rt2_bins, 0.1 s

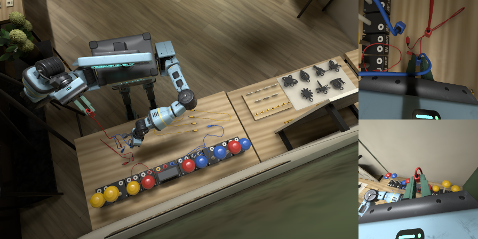R 482 -148 1484, 79 46 -40, 51 -86 0, 13. L 504 -88 928, 22 -48 -85, -96 5 -28, 13. Base. Camera 848 85 2208, -33 13 -94, 24 97 5

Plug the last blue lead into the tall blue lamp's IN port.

0 128 128 128 128 128 128 255 127 141 147 121 132 142 255 128 128 128
